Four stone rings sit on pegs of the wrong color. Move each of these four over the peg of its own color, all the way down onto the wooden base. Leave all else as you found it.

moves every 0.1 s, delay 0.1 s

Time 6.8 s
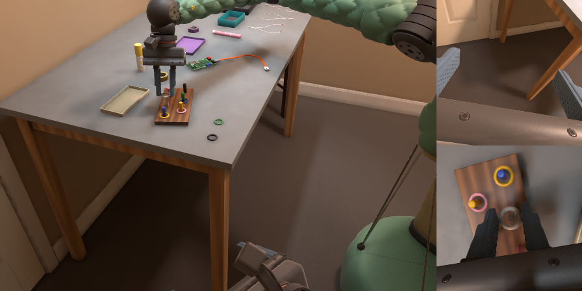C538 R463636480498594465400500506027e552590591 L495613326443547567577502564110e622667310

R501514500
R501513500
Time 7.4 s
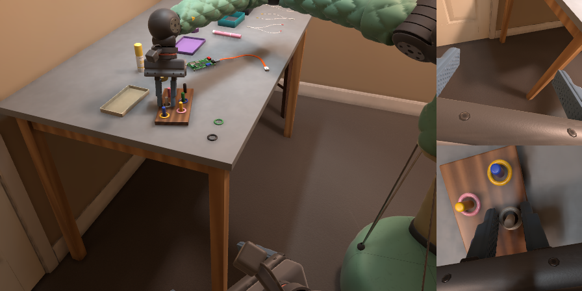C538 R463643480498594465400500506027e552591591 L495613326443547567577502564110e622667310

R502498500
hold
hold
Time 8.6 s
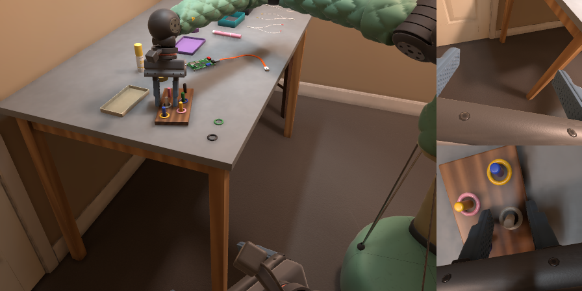C538 R463642480498594465400500506039e552591591 L495613326443547567577502564110e622667310

R502479499501499500500
R507477496501498500500
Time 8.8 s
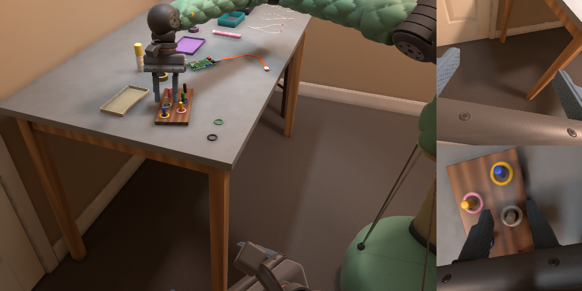C538 R463638480498594465400500505039e552590591 L495613326443547567577502564110e622667310

R514478492
R521487487500498500500
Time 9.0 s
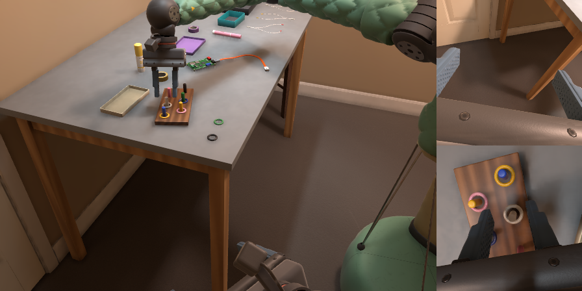C538 R464633479499594465400500503039e551589591 L495613326443547567577502564110e622667310

R525496484
R522504487501498500500
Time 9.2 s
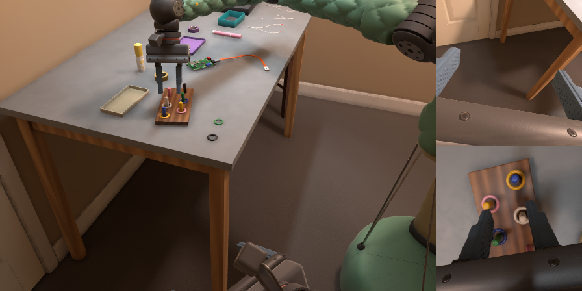C538 R469631476499594465400500502039e552590591 L495613326443547567577502564110e622667310

R514506492
R507504496
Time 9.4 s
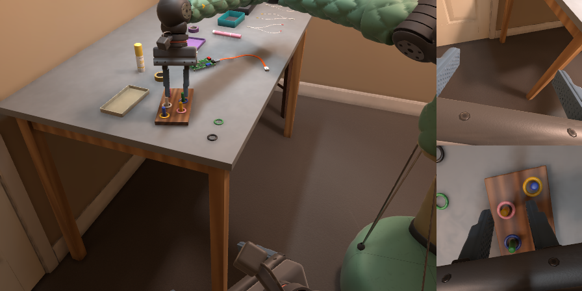C538 R473632473499594466400500501039e552590591 L495613326443547567577502564110e622667310

hold
hold
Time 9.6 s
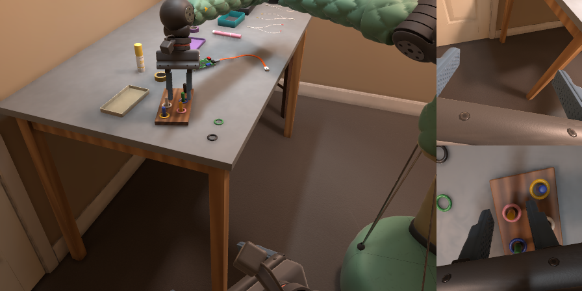C538 R474633473499594466400500501039e552590591 L495613326443547567577502564110e622667310

hold
R502503500
R502509500
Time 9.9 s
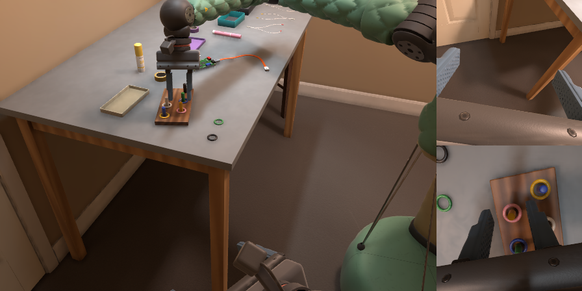C538 R474633473500594466400500501039e552590591 L495613326443547567577502564110e622667310

R501513500
R501514500
